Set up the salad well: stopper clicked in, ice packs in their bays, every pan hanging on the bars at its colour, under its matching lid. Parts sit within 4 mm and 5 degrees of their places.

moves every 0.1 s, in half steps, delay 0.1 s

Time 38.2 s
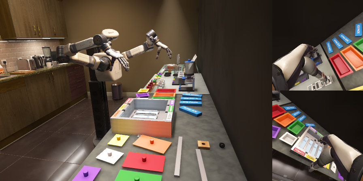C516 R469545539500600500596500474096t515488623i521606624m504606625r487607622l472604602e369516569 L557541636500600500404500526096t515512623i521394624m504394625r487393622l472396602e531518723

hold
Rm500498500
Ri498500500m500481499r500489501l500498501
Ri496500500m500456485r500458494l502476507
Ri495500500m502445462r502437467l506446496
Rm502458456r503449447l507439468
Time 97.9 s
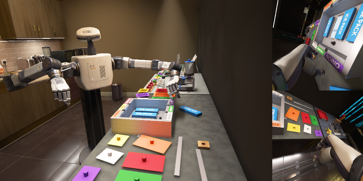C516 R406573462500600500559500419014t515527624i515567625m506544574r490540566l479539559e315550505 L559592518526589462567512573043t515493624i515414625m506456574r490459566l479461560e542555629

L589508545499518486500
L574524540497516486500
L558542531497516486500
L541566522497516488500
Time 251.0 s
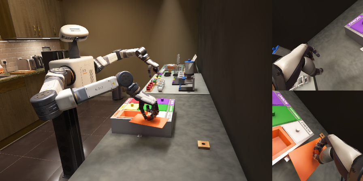C516 R509588445500600500600500508012t515532624i523558625m506558625r490541557l479541552e409556411 L532574604500600500404500526029t511486624i521428625m506456574r491460566l478461560e455531675

R464486576500488502500
R461502588502488502500
R457514594502488500500
R453522599500488500500
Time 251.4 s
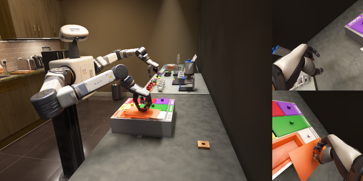C516 R501585460500600500599500517012t515532624i523558625m506558625r490542556l478542551e410555412 L532574604500600500404500526029t511486624i521428625m506456574r491460566l478461560e455531675

R455528593500490500500
R460536582500492500500
R473532558502494500500
R487516527
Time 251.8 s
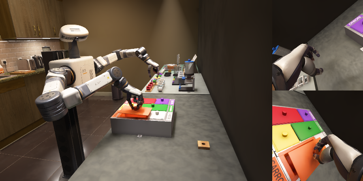C516 R492591480501600500597500524012t515532624i523558625m506558625r490542556l478542551e413559413 L532574605500600500404500526029t511486624i521428625m506456574r491460566l478461560e455531675

hold
hold
hold
R500502498498498498500
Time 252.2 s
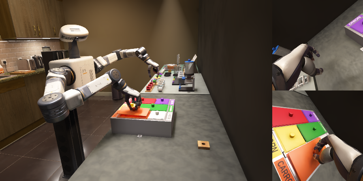C516 R490593483501600501597499525012t515532624i523558625m506558625r490542556l478542551e414560414 L532574604500600500404500526029t511486624i521428625m506456574r491460566l478461560e455531675

R500506498496496496500
R500512498496496496500e496494498
R500514498498496496500i500496499m500493497r500501500e494496498
R500514500
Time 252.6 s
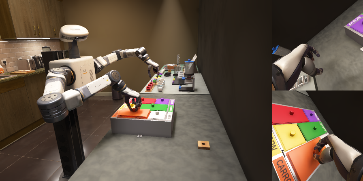C516 R490594483502600498596498527012t515532624i523558625m506558625r490542556l478542551e413560413 L532574604500600500404500526029t511486624i521428625m506456574r491460566l478461560e455531675

R500514500
R500508500
hold
hold
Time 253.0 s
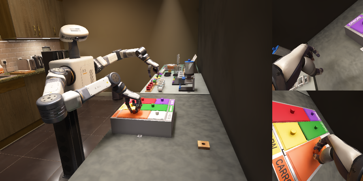C516 R491597483504600498596497528012t515532624i524558625m507558625r490543556l478542551e412560413 L532574604500600500404500526029t511486624i521428625m506456574r491460566l478461560e455531675

Rt500507498i499497499m499494497
Rt500502499i500499499m500498499
R500498500t500499500i500501500m500501500
Rt500497500i500504500m500504500
Rt500496500i500505500m500505500
Rt500491500i500511500m500513500r500500503l501498502
Rt500495500i500509500m500509500r500499504l500499503
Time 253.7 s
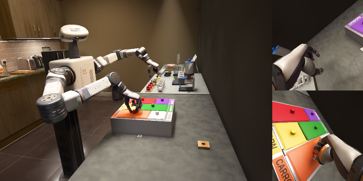C516 R491596483503600498596497528017t515529624i524561625m506561625r490543556l478542551e412560413 L532574604500600500404500526029t511486624i521428625m506456574r491460566l478461560e455531675

R498492498t500495500i500508500m500508500r500498507l501498506
R494466494t500486500i500515500m500515500
R485436487r500501503l500500503
R471416476r500500502l500500502
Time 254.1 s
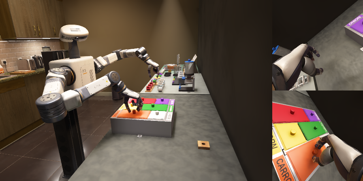C516 R490594482503600498596497528040t515520624i524574625m506575626r490541563l479539557e412559413 L532574604500600500404500526029t511486624i521428625m506456574r491460566l478461560e455531675

R458408464t500496500i499504500r500500502l500500502
R452406461r500499502
R456412462
R464430470
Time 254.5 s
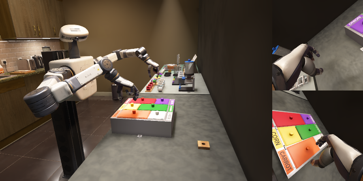C516 R482575476504600498596497528060t515509624i524584625m506585625r490541565l478539559e404551410 L532574604500600500404500526029t511486624i521428625m506456574r491460566l478461560e455531675

R477452479
R489476491
R498492496
hold
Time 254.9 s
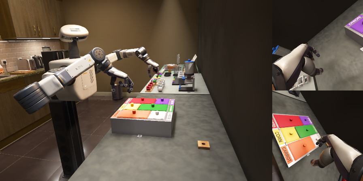C516 R477564471504600498596497528061t515509624i523584625m506585625r490541566l478539559e399547408 L532574604500600500404500526029t511486624i521428625m506456574r491460566l478461560e455531675

hold
hold
hold
hold
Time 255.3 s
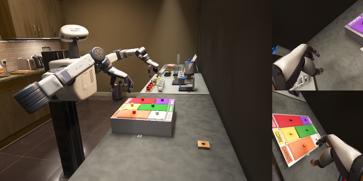C516 R477564471504600498596497528061t515509624i523584625m506585625r490541566l478539559e399547408 L532574604500600500404500526029t511486624i521428625m506456574r491460566l478461560e455531675

hold
hold
hold
hold
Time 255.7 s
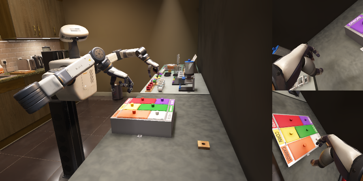C516 R477564471503600498596497528061t515509624i523584625m506585625r490541566l478539559e399547408 L532574604500600500404500526029t511486624i521428625m506456574r491460566l478461560e455531675

done
